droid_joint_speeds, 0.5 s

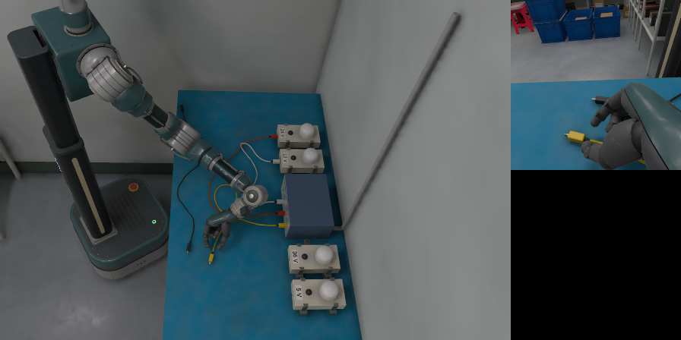R joints 31 10 76 68 -78 -103 162, 166 -574 789, -46 -48 -75, -71 70 -1, 11, tips 15 28 125, 16 65 126, 6 43 74, -10 40 66, -22 39 60. Torso joints 749. Base. Camera -192 -1138 2224, 37 43 -82, 83 -55 9

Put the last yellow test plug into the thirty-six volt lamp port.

[-0.05, 0.09, 0.07, -0.19, 0.05, 0.12, 0.09, 0.89, 0.000, 0.000, 0.000, 0.000, 0.000, 0.000, 0.000, 0.000, 0.000, 0.000, 0.000, 0.000, 0.000, 0.000, 0.000, 0.002, 0.000, 0.000, 0.000]
